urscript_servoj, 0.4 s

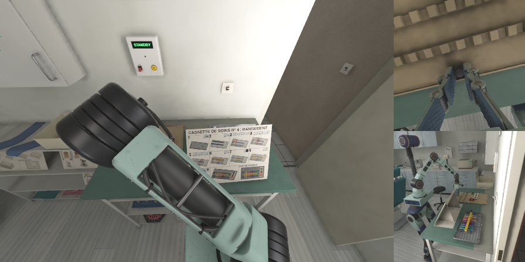R joints -68 43 -31 105 33 41 18, 379 339 31, 0 0 -100, 0 -100 0, 17. Torso joints 420. Base. Camera 2 132 681, 72 -3 -69, -4 -100 0
servoj([-1.1798, 0.7555, -0.5338, 1.8316, 0.5680, 0.7127, 0.3210])
rq_move(223)
set_torso([0.420])
set_base([0.000, 0.000, 0.0000])

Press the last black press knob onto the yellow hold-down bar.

servoj([-1.2049, 0.7107, -0.5941, 1.8201, 0.5501, 0.7824, 0.3189])
rq_move(242)
